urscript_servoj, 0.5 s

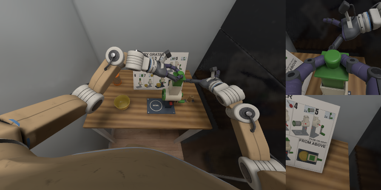R joints 15 21 -11 110 -17 -49 111, 570 -259 259, 91 15 -38, 24 -95 20, 126, tips 0 -101 126, 0 101 129. L joints 49 -2 -28 82 -66 -26 135, 472 -113 333, 27 -88 -39, -96 -29 -1, 20, tips 0 18 145, 0 -19 146. Torso joints 601. Base. Camera 89 10 660, 57 9 -82, 15 -99 0
servoj([0.2563, 0.3690, -0.1882, 1.9130, -0.3052, -0.8541, 1.9358]) # right
rq_move(0) # right
set_thumb([0.000, -0.101, 0.126]) # right
set_index([0.000, 0.101, 0.129]) # right
servoj([0.8527, -0.0298, -0.4931, 1.4348, -1.1472, -0.4561, 2.3615]) # left
rq_move(215) # left
set_thumb([0.000, 0.018, 0.145]) # left
set_index([0.000, -0.019, 0.146]) # left
set_torso([0.601])
set_base([0.000, 0.000, 0.0000])

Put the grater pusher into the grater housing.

set_index([0.000, 0.102, 0.129]) # right
servoj([0.8275, -0.0259, -0.5013, 1.4240, -1.1216, -0.4486, 2.3229]) # left
rq_move(245) # left
set_thumb([0.000, -0.006, 0.134]) # left
set_index([0.000, 0.015, 0.128]) # left
set_base([0.000, 0.000, 0.0005])
